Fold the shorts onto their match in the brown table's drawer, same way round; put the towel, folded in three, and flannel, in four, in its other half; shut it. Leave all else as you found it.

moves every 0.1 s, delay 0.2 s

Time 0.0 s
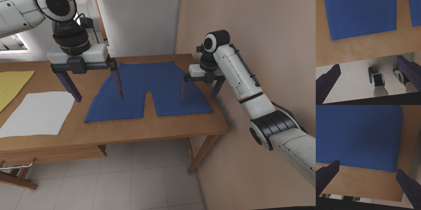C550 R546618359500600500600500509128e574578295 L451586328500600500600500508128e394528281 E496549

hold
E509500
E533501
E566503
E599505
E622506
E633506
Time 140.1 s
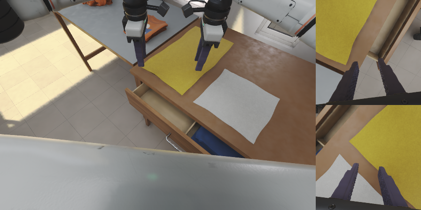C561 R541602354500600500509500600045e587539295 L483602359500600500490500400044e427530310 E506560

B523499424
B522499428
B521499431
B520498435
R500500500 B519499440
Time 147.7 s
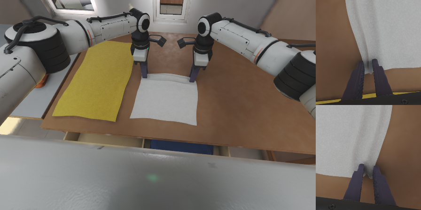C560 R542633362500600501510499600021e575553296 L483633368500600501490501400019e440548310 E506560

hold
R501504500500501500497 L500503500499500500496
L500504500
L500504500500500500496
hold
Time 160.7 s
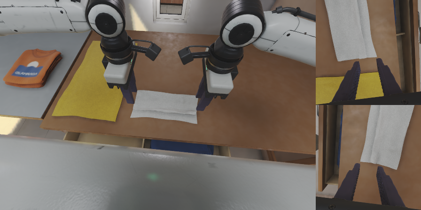C561 R536602309501600501510499600039e605544284 L477602315500600500490500401038e404530302 E506560

hold
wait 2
R498507506499500501497 L503508505500499500494
R496515513499501501492 L507516511500499500489
R494526519 L510526516
R494533523500500501487 L511533520500500499494e515513506
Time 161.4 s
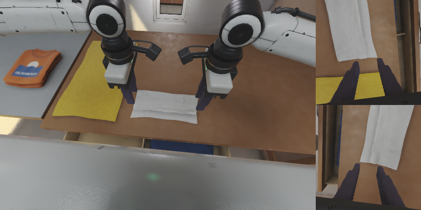C560 R535604311500600500510500600039e604546285 L478604317500600500491500400040e405532303 E506560

R494536525 L511537523
R495536526501500500497 L510536525
R496533522 L509533521
R497528517e490509503 L507528516
R498522511e493506502 L505521509
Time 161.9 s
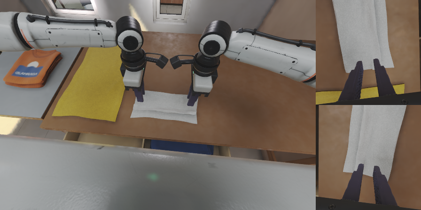C561 R532623324500600499510501599023e597554287 L484624329500600499490499400025e414541306 E506560

R498516506 L502515505501500500497
R499510501 L501509501
R499506497 L500505498
R499502494 L499503494
R499501492 L498502491
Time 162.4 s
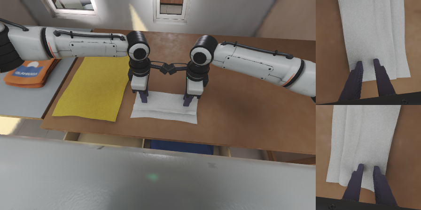C561 R531631327500600500510500599023e595557287 L486631331500600500490500400022e417545306 E506560

R500500490 L499500490
R499500489 L499500489
R499500488 L499500488
R499500487 L498500487
R499500487 L498500487
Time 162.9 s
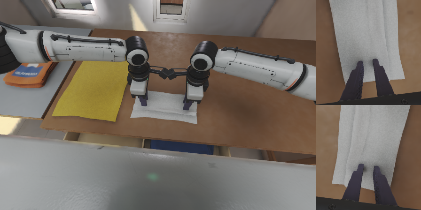C561 R530632322500600500510500599023e597557286 L485632326500600500491500400022e415546306 E506560

R498500488 L499500488
R498500488 L499500488
R499500488 L499500488e496498499
R499500487 L499500487e496498499
R498500487 L499500487e496498499
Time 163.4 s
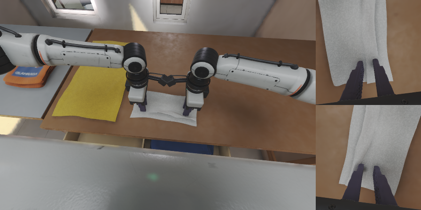C561 R530632315500600500510500599023e599558285 L484632319500600500490500400022e413546305 E506560

R498500487 L498500487
R499500488 L498500488
R499500488 L499500488
R499500487 L499500488
R499501488 L499500488
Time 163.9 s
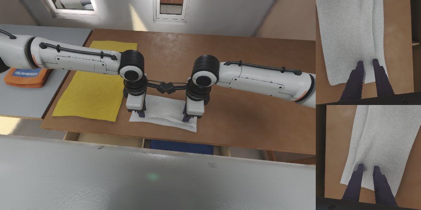C561 R529632308500600500510500599023e600559283 L483632313500600500491500400022e411545304 E506560

R499500489 L499500488
R499497490 L499497490
R499493492 L499493492500500500503
R499484494 L499485495
R500476497499500500506 L499476497500500500506
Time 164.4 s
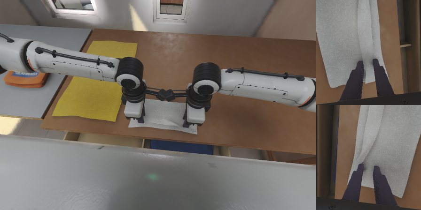C561 R529631302500600500510500599023e601559283 L483631306500600500490500400022e410545304 E506560

R503468501e504482504 L497468501
R505463505500500500510 L496463505499500500504
R506463508 L495463509
R507467509 L496466510
R506475509e502492501 L497475510e497484499
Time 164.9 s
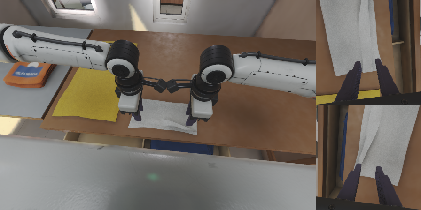C561 R530615302500600500510500599033e603551284 L482615307501600500491500400032e406537303 E506560

R504483507e503489501 L497484508
R502492504e502491501 L498492505
L499497502500500500503
hold
hold
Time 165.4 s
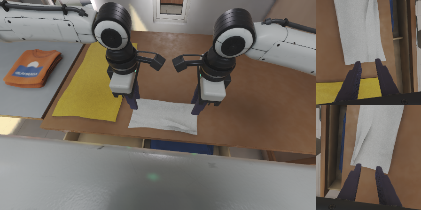C561 R532605306500600500510500599033e604546285 L480605311500600500491500400032e405532303 E506560

hold
hold
hold
hold
L502506501500500500497
L504514503500500500493
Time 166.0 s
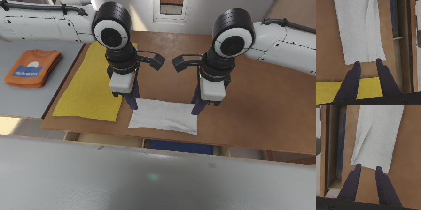C561 R532605306500600500510500599033e604546285 L480605311500600500491500400035e405532303 E506560

L505523504499500501500
L506529505499500501490
L505533504
L504534502
L502531501500500499500
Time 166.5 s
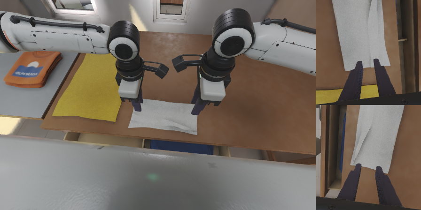C561 R532605306500600500510500599033e604546285 L482618313499600498490498400025e409539304 E506560

L501525501
L501517501500500500500
L500511500
L500505500
hold
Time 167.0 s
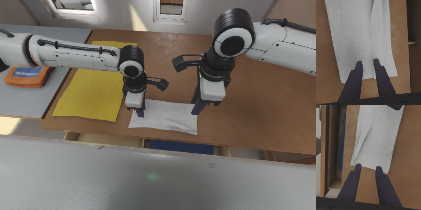C561 R532605306500600500510500599033e604546285 L483630313499600498490498400025e411545304 E506560

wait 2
L500501500
L500504500
L500505500499501499500
L500504500
L500503500500500500500
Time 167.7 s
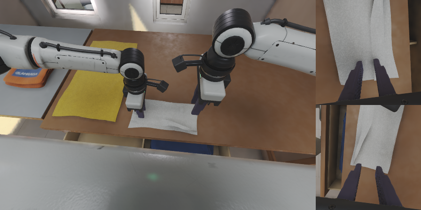C561 R532605306500600500510500599033e604546285 L483632313500600498490498401025e411546304 E506560

L500503500
hold
hold
R500500500
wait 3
L500502500500500500505
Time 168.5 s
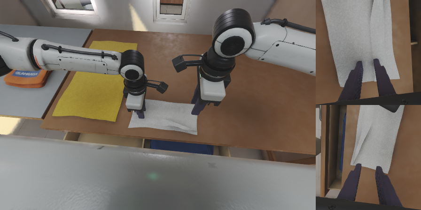C561 R532605306500600500510500599033e604546285 L483633313500600498490498401025e411547304 E506560

hold
L500501499500500500510
L500501498
L499502497500500500512
L499502496
L499501496500500500505
L499502496
L499502496500500500505
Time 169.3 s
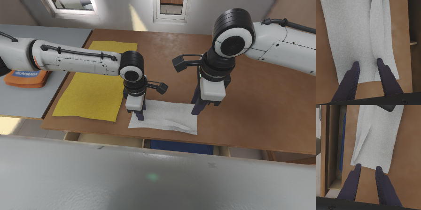C561 R532605306500600500510500599033e604546285 L483633312500600498490498401044e411547304 E506560

L499502496
L499502496500500500505
L499502496
L499502496500500500505
L499502496
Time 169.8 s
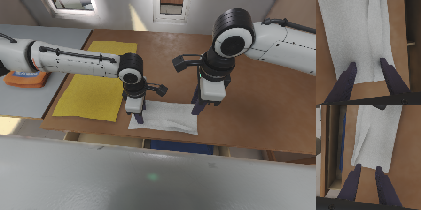C561 R532605306500600500510500599033e604546285 L483633311500600499490499401054e410547304 E506560

L499503496499500500505
L499503496
L499502496500500501505
L499502496
L499503496499500500505
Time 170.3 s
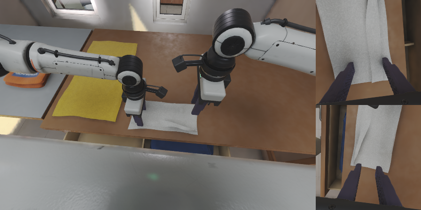C561 R532605306500600500510500599033e604546285 L483633309500600499490499401069e410547304 E506560

L499503496
L499503496499500500504
L499503495
L499502495499500500505
L498503495
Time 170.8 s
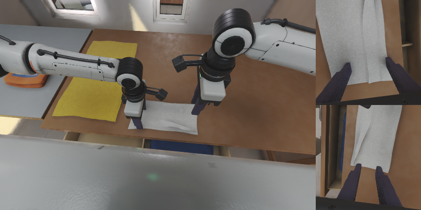C560 R532605306500600500510500599033e604546285 L483633308500600500490500401078e410547303 E506560

L499503496
L499502495
hold
hold
hold
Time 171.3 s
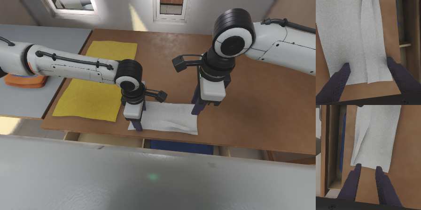C561 R532605306500600500510500599033e604546285 L483633306501600500490500401083e409548303 E506560

L498499499
L498496499499500501500
L499493499
L500492499
L499495500500499500500
hold
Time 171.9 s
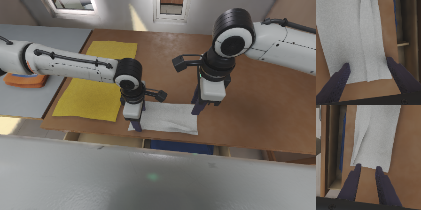C561 R532605306500600500510500599033e604546285 L482631306500600499490499401083e409546303 E506560

hold
hold
L502498506500500500482
L503497511500501500462
L502498513
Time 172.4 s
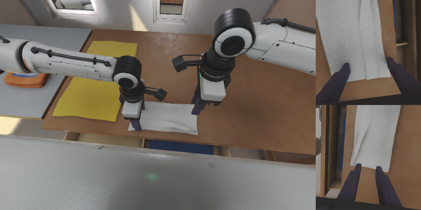C561 R532605306500600500510500599033e604546285 L482630307500600499491499400083e409546303 E506560

L500500512501500500460
L499500511501500500460
L499500510500500500460
L500500509
L499500507
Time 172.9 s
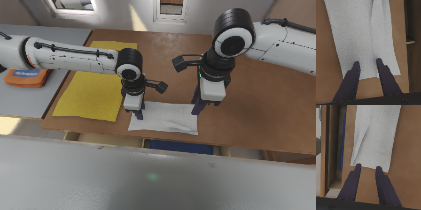C561 R532605306500600500510500599033e604546285 L482629313500600500490500401017e410545304 E506560

L499500504
L498501502
L499503500
L499505500
L500504500
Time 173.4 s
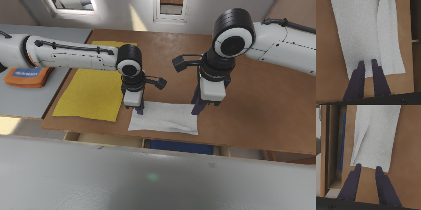C561 R532605306500600500510500599033e604546285 L482630315500600500490500401016e410546304 E506560

hold
hold
hold
L500502500
L500504499
L500504499501499500500
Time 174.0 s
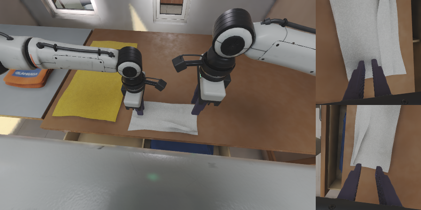C561 R532605306500600500510500599033e604546285 L482631315500600500490500401016e410546304 E506560

hold
L500501500500500500500
hold
L500501500
L500501500
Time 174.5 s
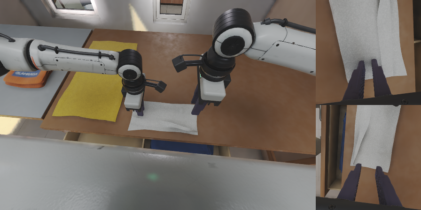C561 R532605306500600500510500599033e604546285 L482632315500600500490500400016e410547304 E506560

L500501500
L500501500
L500501500
L500501500
L500501500500500500505
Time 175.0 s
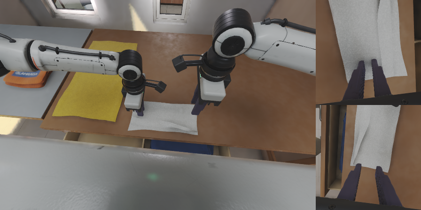C561 R532605306500600500510500599033e604546285 L482633315500600500490500400016e410547304 E506560

hold
L500502500
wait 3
L500501499500500500505
L499501498
L499502497500500500506
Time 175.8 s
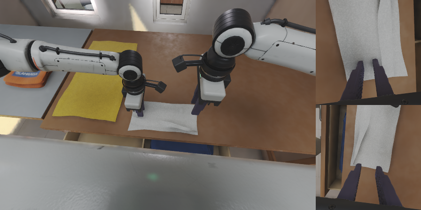C561 R532605306500600500510500599033e604546285 L482633315500600500490500400026e410547304 E506560

L499502496
L499502496500500500505
L499502497
L499502497500500500505
L499502496
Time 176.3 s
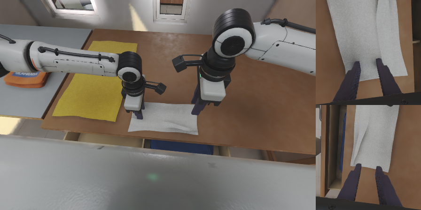C561 R532605306500600500510500599033e604546285 L482633314500600501490501400036e409547303 E506560

L499502496499500500505
L499503496
L499502497500500500505
L499502496
L499503496500500500506
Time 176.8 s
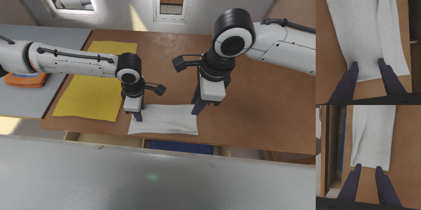C561 R532605306500600500510500599033e604546285 L482633312500600500490500400050e409548303 E506560

L499503496
L499503496500500500506
L499502496
L500502497500500500506
L500503496
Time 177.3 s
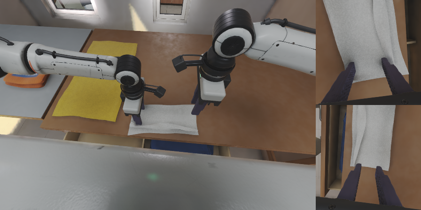C560 R532605306500600500510500599033e604546285 L481633311500600501490501400060e409548303 E506560

L499502496500500500506
L499502496
L499502497500500500505
L499502497
L499502496500500500505
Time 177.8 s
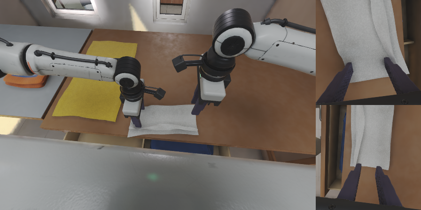C561 R532605306500600500510500599033e604546285 L481633309500600500490500400076e408548303 E506560

L500502496
L500502497500500500505
L499502497
L499502497
L499502497
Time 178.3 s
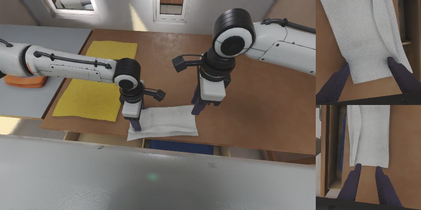C561 R532605306500600500510500599033e604546285 L481633307500600500490500400086e408548303 E506560

L499502497
hold
hold
hold
R500502503 L500497500
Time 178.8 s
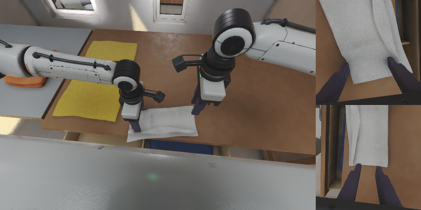C561 R532605306500600500510500599033e604546285 L481633306500600500490500400086e408548302 E506560

R500505507500500500497 L499491500501500500494
R500509511 L500483502
R500512514 L500478503500500500490
R500515516 L500477506500500500472
R500515515 L500477510500500500460
R501513513 L501480512500500500480
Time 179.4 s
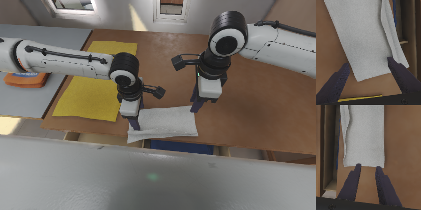C561 R532610311500600499510501599030e602548286 L481625307500600500490500400076e407544303 E506560

R501511511 L501484513500500501494
R500508507 L501490510
R500505504 L500494507
hold
L500499501
